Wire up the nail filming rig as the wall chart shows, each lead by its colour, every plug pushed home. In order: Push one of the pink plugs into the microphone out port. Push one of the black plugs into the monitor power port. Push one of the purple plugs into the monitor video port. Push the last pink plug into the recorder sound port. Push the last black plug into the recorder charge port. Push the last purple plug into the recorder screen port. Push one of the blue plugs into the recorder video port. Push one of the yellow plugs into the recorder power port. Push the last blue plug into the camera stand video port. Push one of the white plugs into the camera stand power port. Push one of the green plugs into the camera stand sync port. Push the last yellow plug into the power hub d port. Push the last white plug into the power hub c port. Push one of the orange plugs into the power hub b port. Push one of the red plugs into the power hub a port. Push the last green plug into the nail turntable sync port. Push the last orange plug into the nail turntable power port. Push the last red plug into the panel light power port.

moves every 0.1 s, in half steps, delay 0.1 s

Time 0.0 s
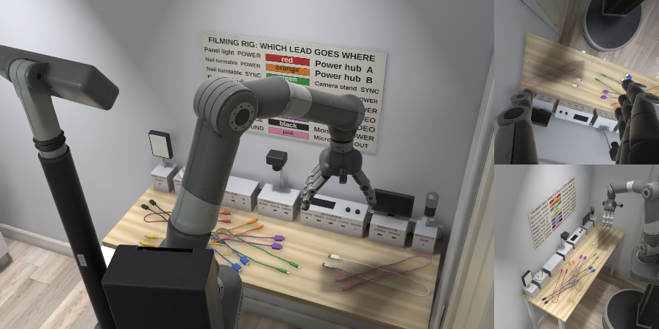C536 R551735534500600500401500512153t500408676i530590678m500590678r470590678e484624475

hold
Ri500503499r500503499
Ri500513494r500513494
Ri500520490r500520490
Ri500528483r500528483
Ri500522485r500522485
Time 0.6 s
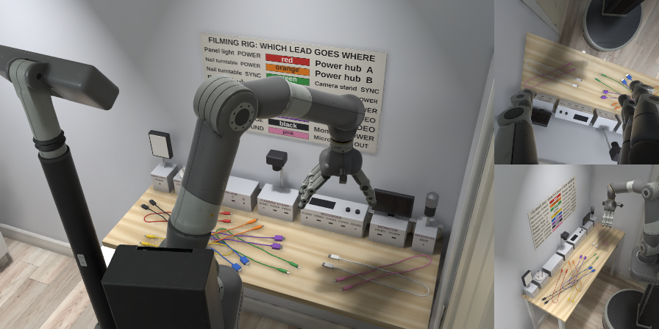C536 R551735534500600500401500512153t500408676i530605671m500590678r470605671e484624475

Ri500512490r500512490
Ri500506494r500506494
Ri500504496r500504496
Rt500501500i500505495m500499500r500505495
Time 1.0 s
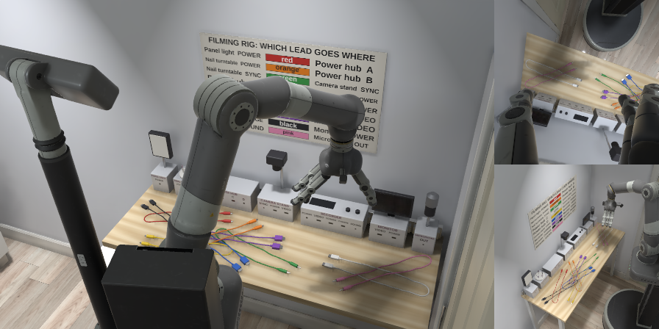C536 R551735534500600500401500512153t500407676i530620661m500590678r470620661e484624475

R496502501t500509500m500491500
R487506506t500512500m500488500
R487506506t500511500m500489500
R493504503t500509499m500490499
Rt500507499m500489499
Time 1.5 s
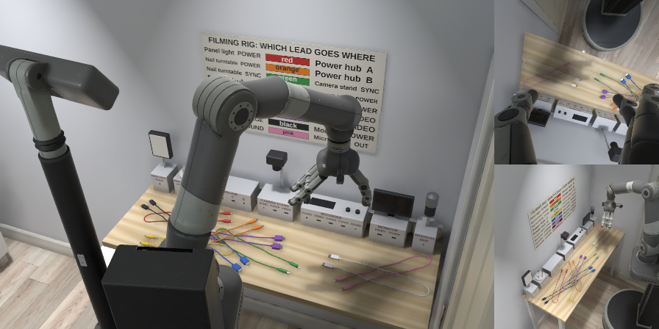C536 R549736535500600500401500512137t500418676i530619662m500578679r470619662e483624475

Rt500507499m500489499
Rt500507500m500488500
Rt500507500m500487500
Rt500508500m500487500
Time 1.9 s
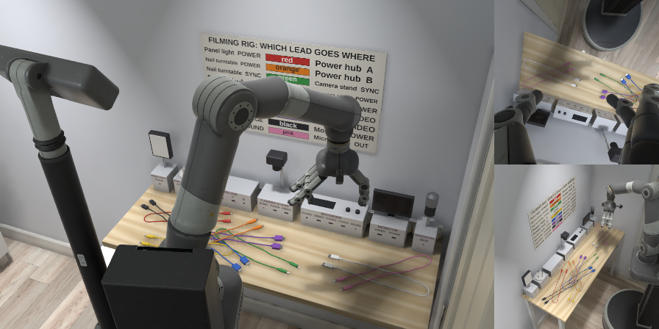C536 R549736535500600500401500512113t500427676i530619662m500563678r470619662e483624475

Rt500509500m500488500
Rt500509500m500488497
R500502500498500498500t500509500m500488492
R498504502499502496500t500509500m500487487
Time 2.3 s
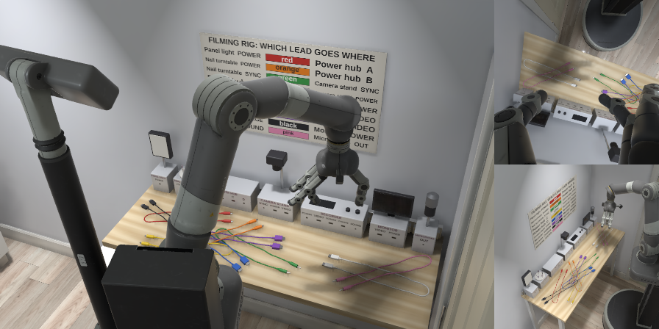C536 R549736535500600500401500512088t500436676i530619662m500547676r470619662e483624475

R497506504499504496500t500510500m500487486
R499506504497502495500t500510500m500489490
R499510504497502493500t500510498m500490495
R497512506497504491500t500512491m500491498
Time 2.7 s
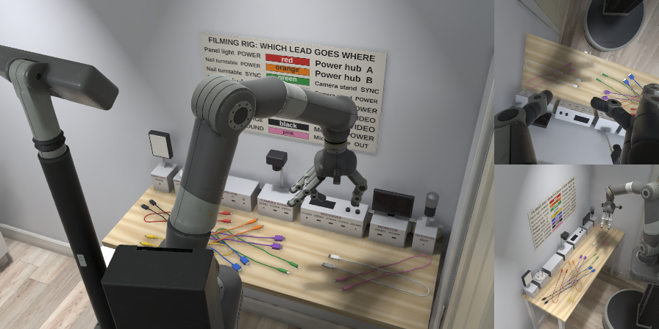C536 R549738536504600498401504514062t500447676i530619662m500531661r470619662e483624476

R495510507498506490500t500512487m500488499
R496510510498506490500t500512484m500495500
R496512512498504488500t500511489m500495500
R494514515498504486500t500509494m500497500
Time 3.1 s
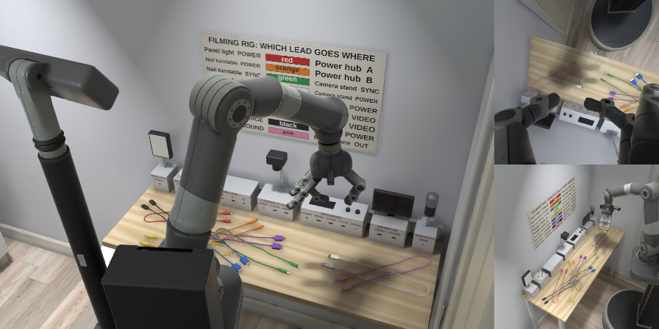C536 R548740537511599496402512518036t500463662i530619662m500521660r470619662e481624478

R491514517500504486500t500507498
R491514521500504486500t500506500
R490514523502504484500t500505501
R488514526505504483500t500506500
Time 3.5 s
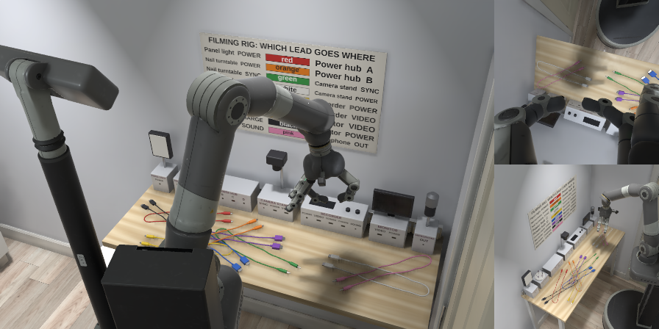C536 R547743541521598494405521521025t500470657i530619662m500519660r470619662e480624479

R483514530506504485500t500505500e493500503
R479514533508502485500t500505500e495500503
R478514535510500485500t500505500
R474514538512500486500t500502499i500505496m500495498r500505496
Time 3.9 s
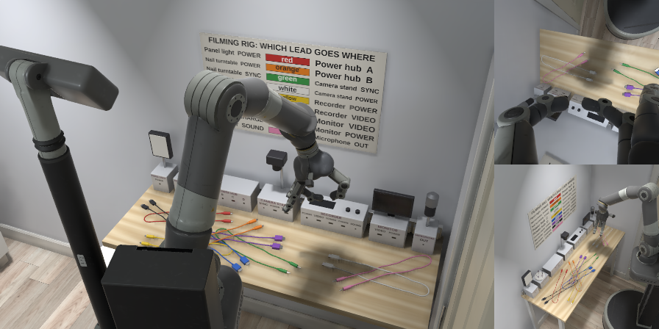C536 R543747548533594499409533525019t500477658i530619662m500518660r470619662e478624482

R468514540514500488500t500502500i500505495m500499500r500505495
R463514541516498490500t500502499i500504496m500496499r500504496
R461516543517496493500t500501500i500505496m500502501r500505496
R457516542517496493500t500501500
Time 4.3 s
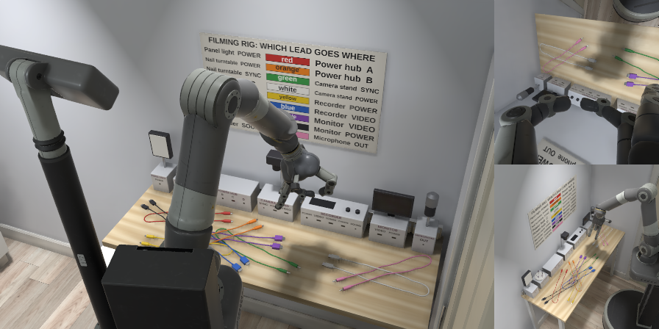C536 R538750557541591507412538528014t500479658i530620661m500516659r470620661e476623483

R455516542517496495500i500505496r500505496
R451516539516494498500i500504496r500504496e495500507
R452518535516494500500i500502498r500502498e499500506
R450518533516494500500e495502509
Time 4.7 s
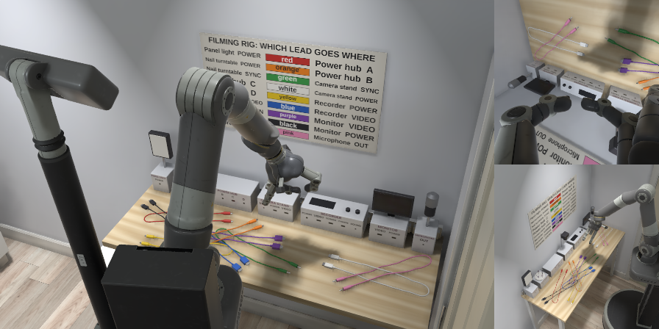C536 R528753566544587520412537530015t500479658i530624658m500518660r470624658e473624486

R446520532516492502500e493502509
R447520528516492504500e494502511
R448520524513492506500e496502512
R448522522511492508500
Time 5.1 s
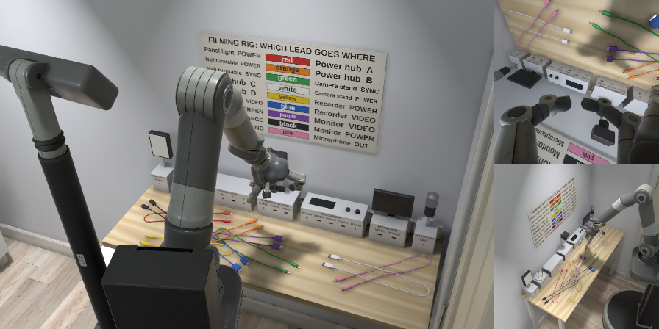C536 R516758574542585532410533530015t500480658i530625657m500518660r470625657e472624489

R447524518509492507500
R445524514509492509500
R446522510507492509500
R446522506504492511500
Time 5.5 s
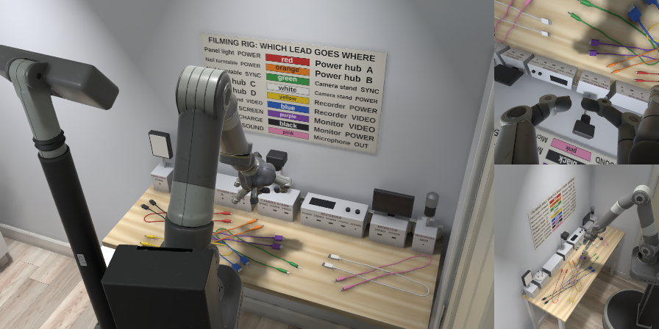C536 R504763578535585541407525527015t500480658i530625657m500518660r470625657e472625492

R449522504504492511500
R447524502504492513500e494504511
R448524496502492512500e492504511
R450522494500492510500e496504510
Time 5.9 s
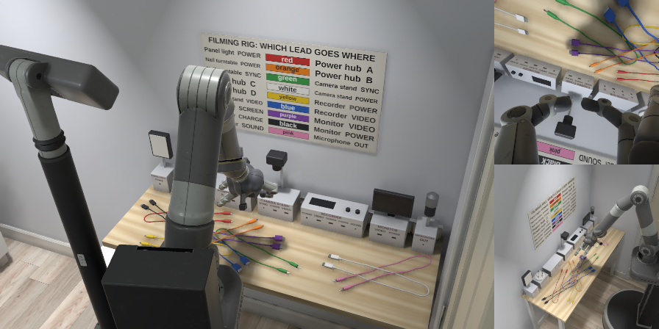C536 R492768580525586545404517522015t500480658i530625657m500518660r470625657e471626494

R455520493498494510500e496504510
R457520489496494512500e496504510
R459520488496494510500e496502510
R463518488498496510500e499502508
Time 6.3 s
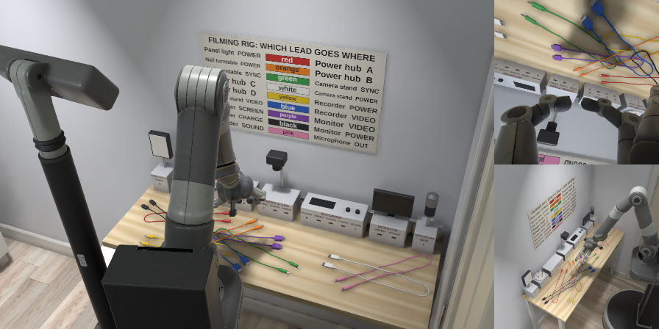C536 R481773578516588545402509517015t500480658i530625657m500518660r470625657e470627497

R467516489496496510500
R472514488497496508500
R476512488497498506500e499502504
R479510489497498506500e491500505
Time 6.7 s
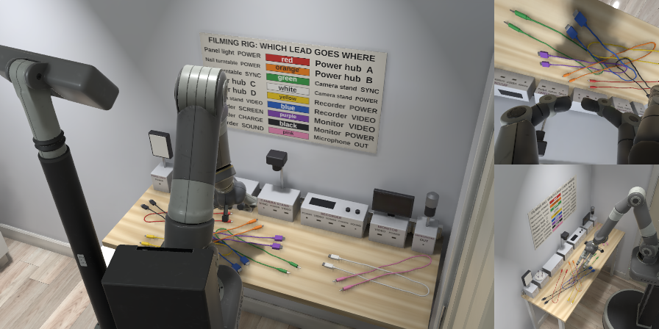C536 R474777575509589544401503514015t500480658i530625657m500518660r470625657e470628498

R481506493497496504500
R487506494498498502500
R493504495
R494502497500500502500
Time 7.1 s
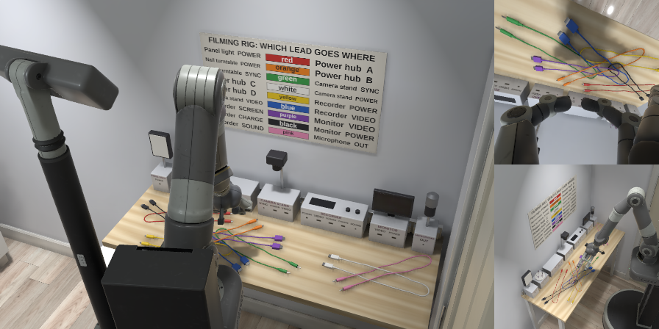C536 R469779573506590542401501512015t500480658i530625657m500518660r470625657e469628500

hold
hold
hold
B509500498
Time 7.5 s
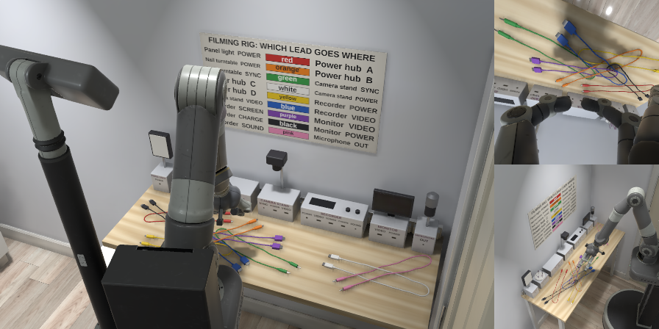C536 R469779573505591542401500512015t500480658i530625657m500518660r470625657e469628499

B524500495
B537500492
B543500490
B539500491
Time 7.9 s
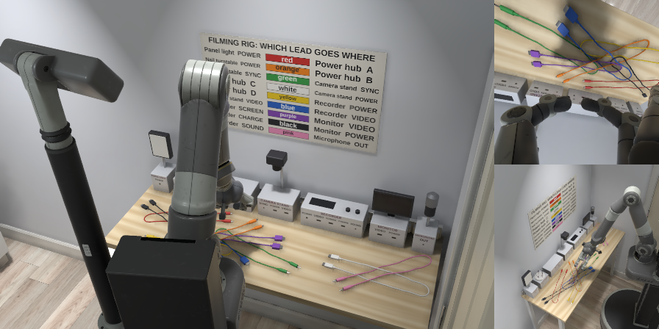C536 R472779582506590542401500514015t500480658i530625657m500518660r470625657e471628508

B526500493
R501498496
hold
hold
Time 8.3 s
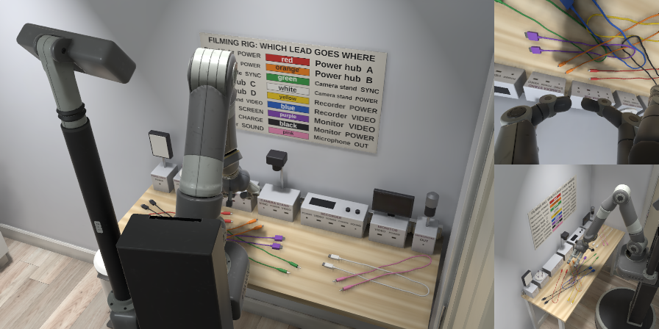C536 R476779594507591542401500516015t500480658i530625657m500518660r470625657e474628520

hold
hold
hold
hold
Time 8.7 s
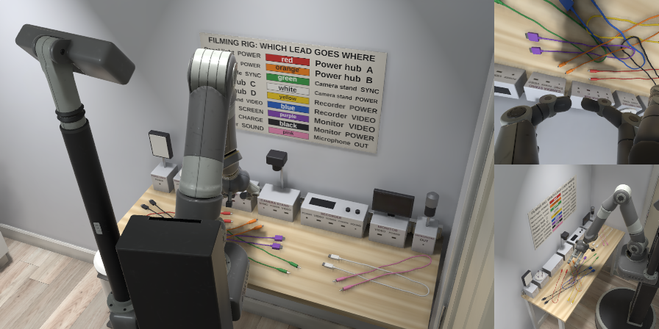C536 R476779593507591542401500516015t500480658i530625657m500518660r470625657e474628520

R500494500e500494500
R500478500e500478500
R500462500e500464500
R500458500e500458500
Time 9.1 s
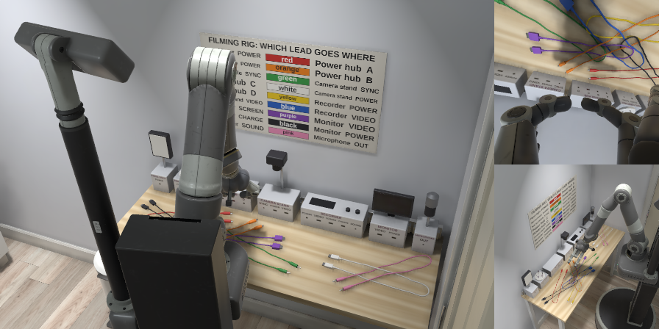C536 R476776593507591542401500516015t500480658i530625657m500518660r470625657e474626519

R500462500e502460502
R500474500e502472502
R500490500e502488502
hold
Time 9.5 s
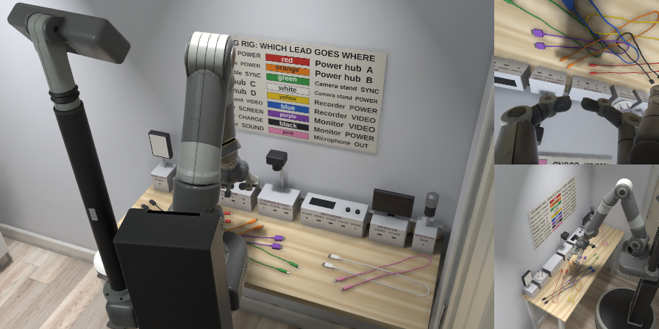C536 R476768593507591542401500516015t500480658i530625657m500518660r470625657e474617520

hold
hold
R494504497496502499500
R486504496492504501500
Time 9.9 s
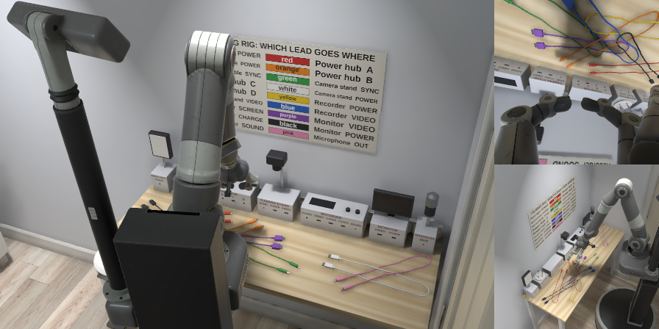C536 R476768593507591542401500516015t500480658i530625657m500518660r470625657e474617520

R480504499492504501500
R484506496494502501500
R491508495494502501500
R492506497494502501500
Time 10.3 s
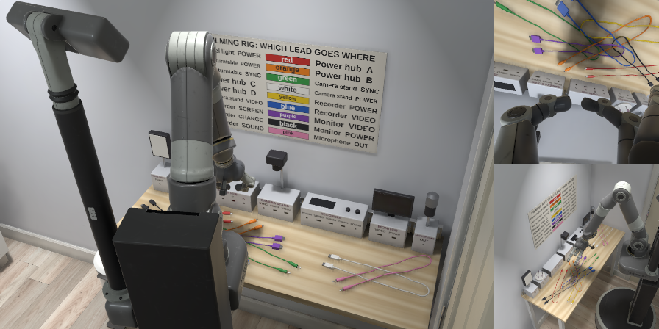C536 R472770592507593536402500518015t500480658i530625657m500518660r470625657e460618523

R488500500e441504505
R490498502498502500500e451504503
R492502501498504502500
R492504499496504501500
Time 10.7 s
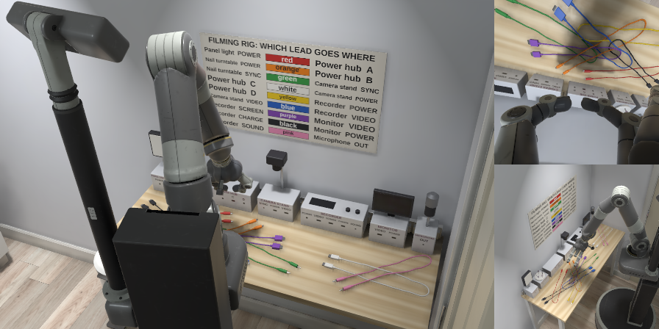C536 R470770592507594534402500519015t500480658i530625657m500518660r470625657e451618523

R490502498494502499500
R490502498496502499500
R490502496496502501500
R494502499496502501500
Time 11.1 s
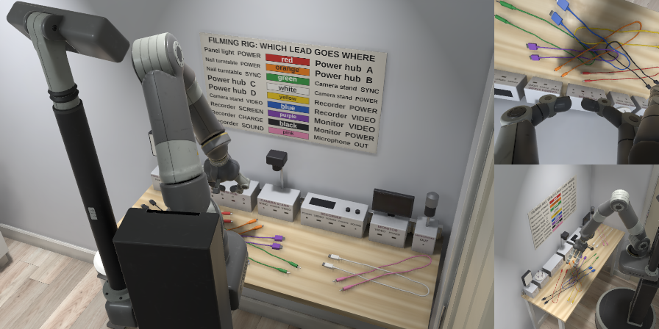C536 R468770592507595531402500521015t500480658i530625657m500518660r470625657e444620524

R490502498496502501500
R488504498494502499500
R476508496488506502500e458516508
R457514493481510505500e439526513
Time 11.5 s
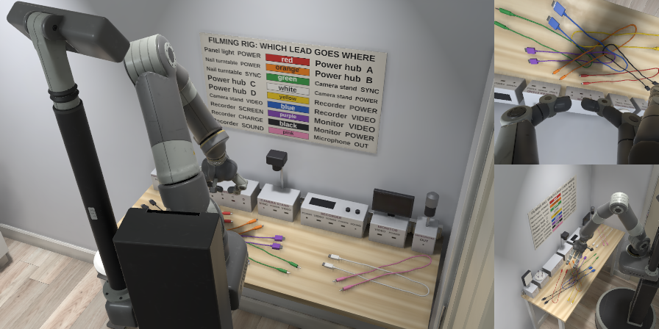C536 R466771591506596527403500523015t500480658i530625657m500518660r470625657e438621525

R445516491475512506500e429534517
R441516491472512508500
R441518489472514508500
R449516492474514508500
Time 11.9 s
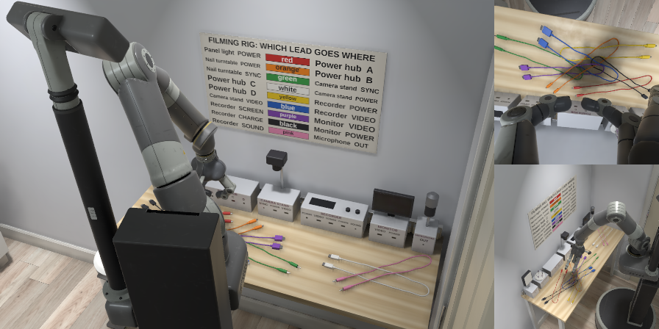C536 R453775589502600507405500532015t500480658i530625657m500518660r470625657e422630530

R462512494483508507500
R478506497491504505500
R492502499495502503500
hold
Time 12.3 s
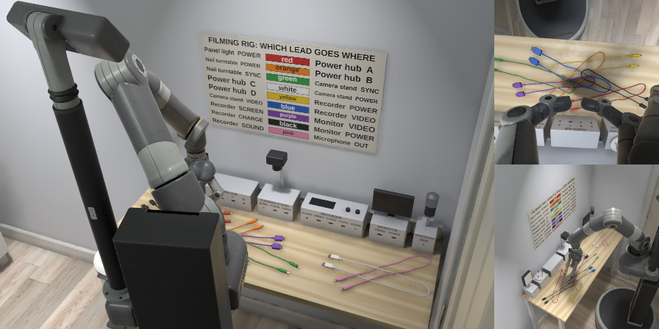C536 R446777588499600496407501538015t500480658i530625657m500518660r470625657e419633532

hold
R500500500
hold
hold
R513504496500494500500
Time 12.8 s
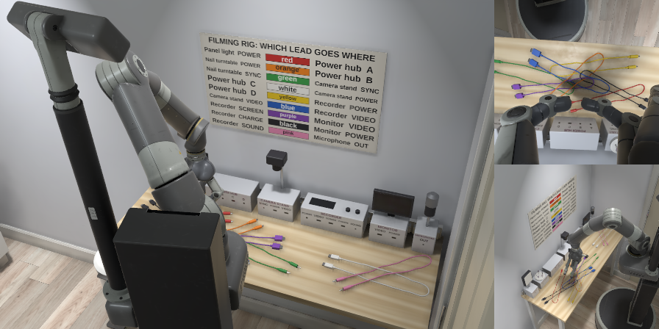C536 R446777587498600495407500538015t500480658i530625657m500518660r470625657e419633533

R532508489500486500500
R558514479502474500500
R579520472502462500500
R596524466504456501500
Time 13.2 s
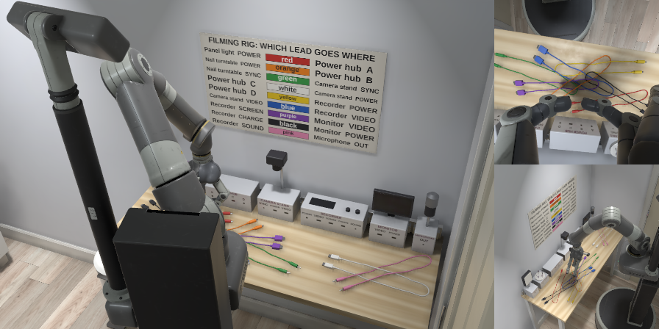C536 R455780584499600496403500523015t500480658i530625657m500518660r470625657e426632536

R605526464504452501500
R607526462504450501500
R603524463504450501500e595498525
R601524463502452500500e598500521
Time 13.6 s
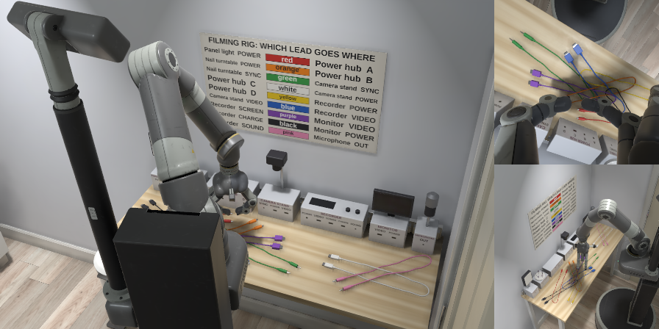C536 R478786576499600498401499486015t500480658i530625657m500518660r470625657e445631542

R599524465502454500500
R596524466504454501500
R596524466504454503500
R599524465502454502500
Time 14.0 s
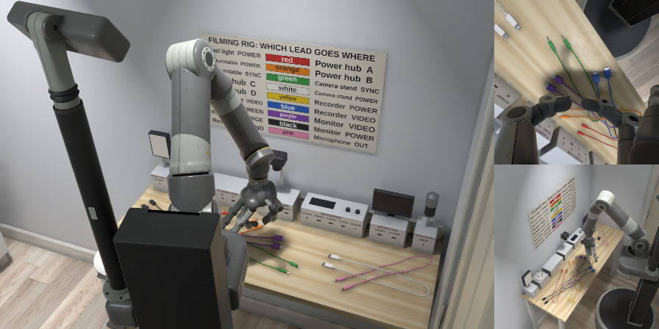C536 R500791568498600500412498452015t500480658i530625657m500518660r470625657e468633545

R603526463502454500500
R607526462502450502500
R611528461502446502500e612526481
R620528458502444502500
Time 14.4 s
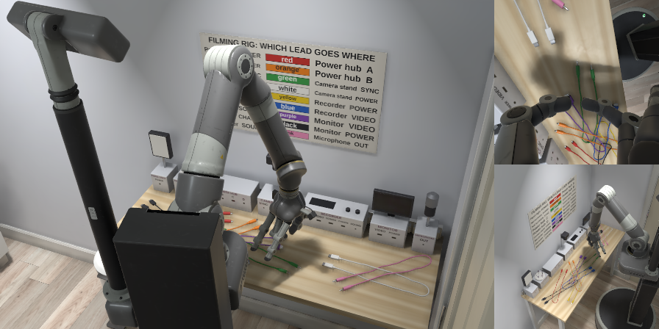C536 R523797559496600499437497422015t500480658i530625657m500518660r470625657e491639543

R624528456501444504500
R624526456501442504500
R626522457502442502500e580546478
R626522455502442502500e567552488
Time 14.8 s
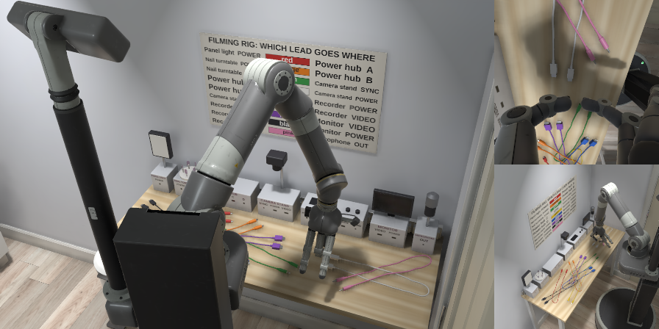C536 R547803551494600498472496404015t500480658i530625657m500518660r470625657e508645539

R622524458500442502500e565558488
R607528464500450502500e558558489
R590530467500458502500e545558497
R560524479500472500500
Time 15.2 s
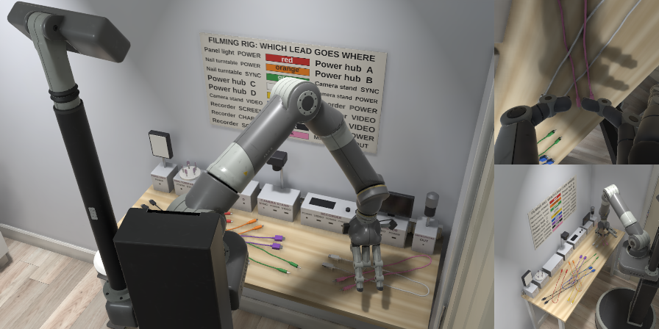C536 R575809540492600495519497402015t500480658i530625657m500518660r470625657e525662536

R534516489500484498500
R517508497500492498500
R507504497
R502502500
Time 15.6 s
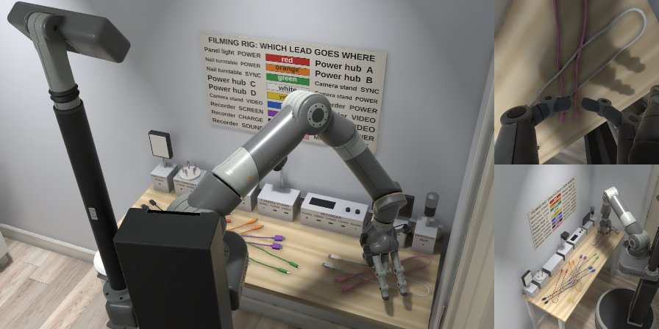C536 R583812538492599494530497405015t500480658i530625657m500518660r470625657e528665535

hold
hold
hold
R489506494500502500500
R476514488500504500500
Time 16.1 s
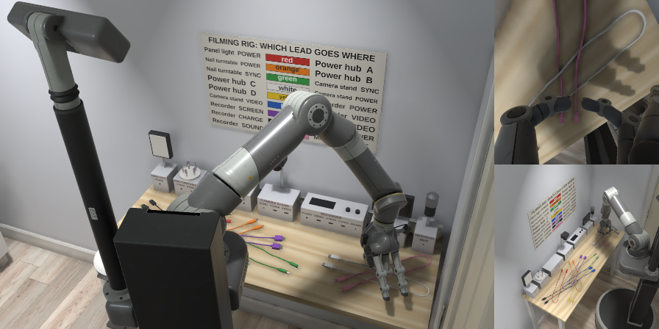C536 R583813537492600494530496405015t500480658i530625657m500518660r470625657e528665535

R460524484500508500500
R448530480500510500500
R449534478500508500500
R454532481500508498500
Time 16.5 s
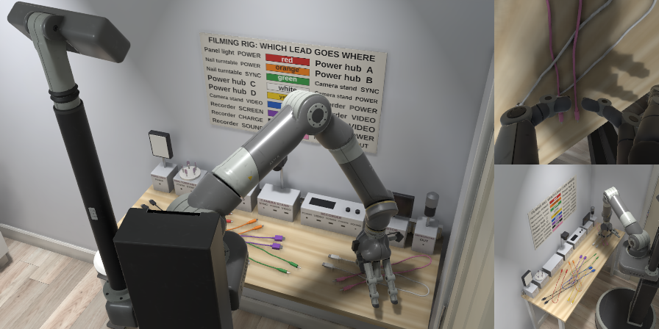C536 R575817534492600494525497403015t500480658i530625657m500518660r470625657e528665535

R468528487
R481524493500502500500
R488516496
R492506499t500504500m500496500
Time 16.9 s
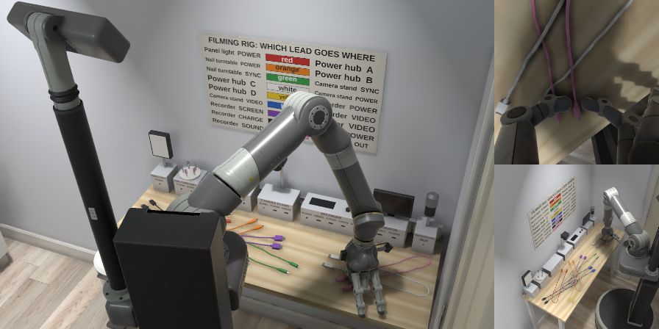C536 R567824531492600495521496402015t500480658i530625657m500518660r470625657e529667535

R494502499t500505500m500495500
Rm500495500
Rt500504500m500495500
Rt500503501m500495500
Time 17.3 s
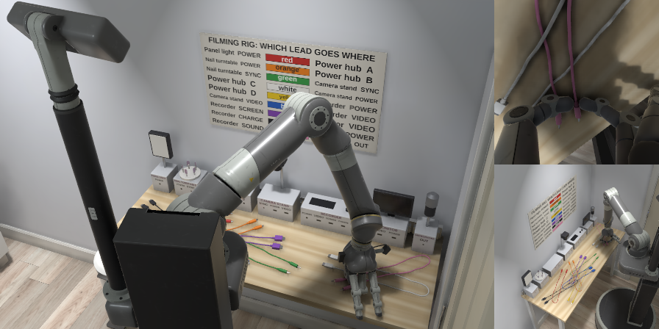C536 R566825531492600495521497402006t500484657i530625657m500513660r470625657e529667535

Rt500503501m500495500
Rt500504500m500495500
Rt500501499i500499501m500496498r500499501
Rt500503498i500495504m500494497r500495504
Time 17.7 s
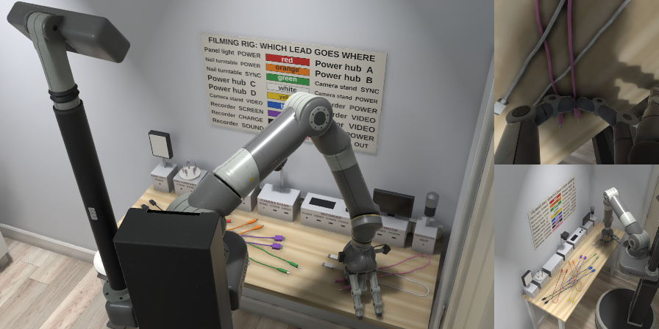C536 R566825531492600495521497402000t500486658i530625657m500510661r470625657e529667535

R500498500i500494505r500494505
R500490500i500493505r500493505
R500478500i500494505r500494505
R500470500t500503499i500494505m500495497r500494505
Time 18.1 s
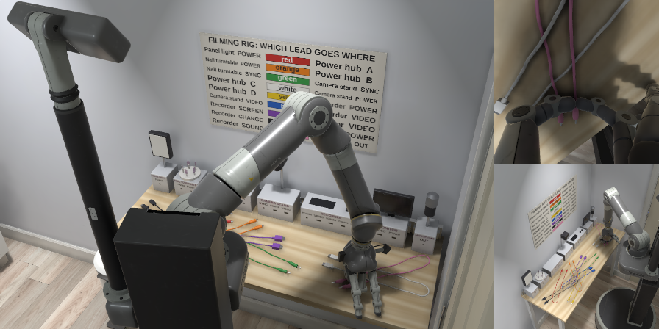C536 R566823531492600495521497402000t500486657i530618662m500508660r470618662e528665535

R500462500t500504498i500493505m500494496r500493505
R500458500i500492505m500494497r500492505
R500470500i500492505r500492505
R500484500i500492505r500492505
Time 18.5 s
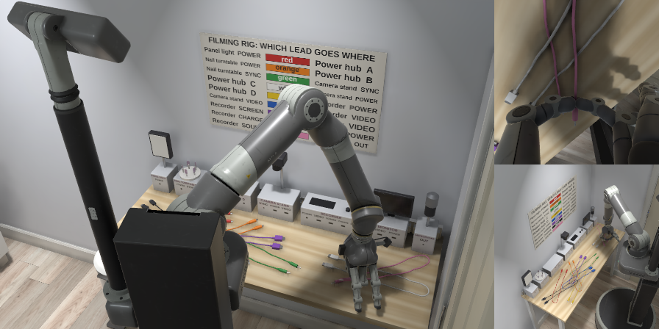C536 R566816531493600495521497402000t500487657i530611668m500508660r470611668e525660534

Ri500492505r500492505
R500498500i500492505r500492505
Ri500493504r500493504
hold
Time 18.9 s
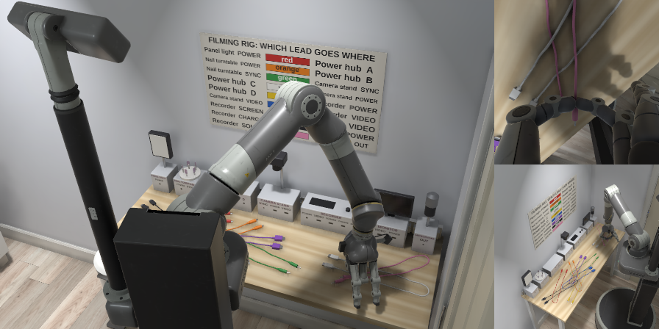C536 R566814531492600495521496402000t500487657i530602673m500508660r470602673e524658534

hold
hold
hold
hold
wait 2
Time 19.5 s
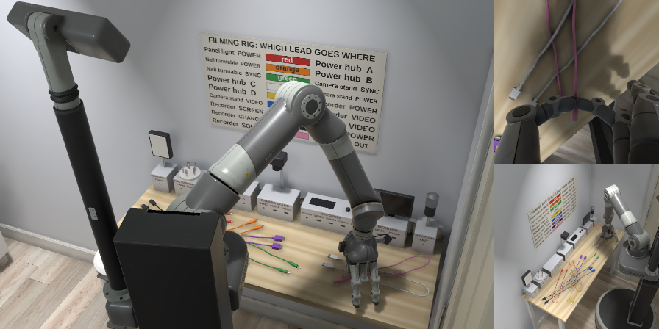C536 R566814531492600495521496402000t500487657i530598676m500508660r470598676e524658534

hold
hold
hold
hold
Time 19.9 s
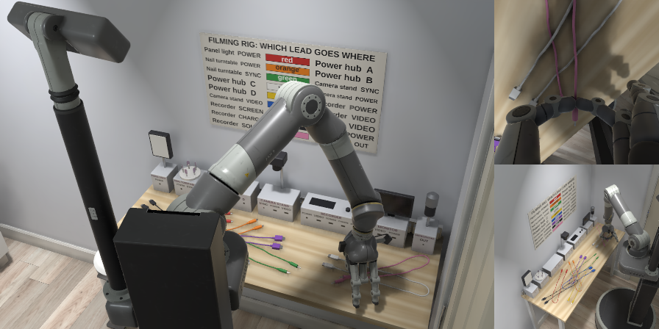C536 R566814531492600495521496402000t500487657i530598676m500508660r470598676e524658534

hold
hold
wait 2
R504486501500504500500
R510468502500512500500
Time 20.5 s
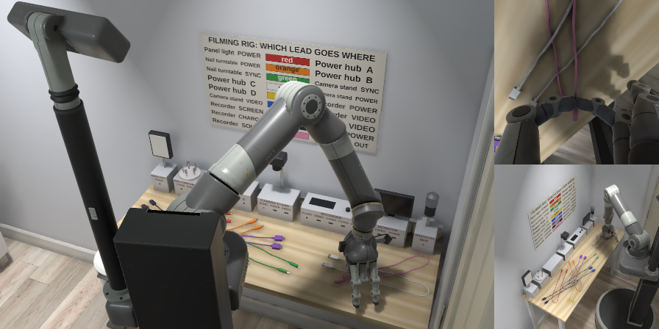C536 R566813531492600495520496402000t500487657i530597676m500508660r470597676e523657534

R519448505502522500500
R531434507502534498500t500504498i500499500m500493496r500499500e484464485
R545434509502546498500t500505497m500492495
R551446510503556496500t500506497i500499500m500490494r500499500
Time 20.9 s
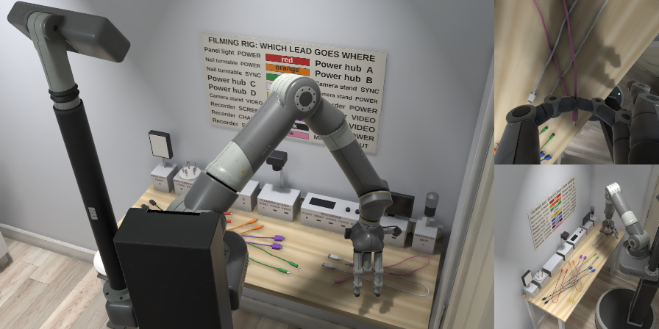C536 R572801532493600498500498400000t500487657i530597676m500508660r470597676e521652532

R556470515503560496500t500507496i500498500m500489493r500498500
R558488515503562496500t500508496m500488493
R559498513503564496500t500509495m500486491
R559500513503566494500
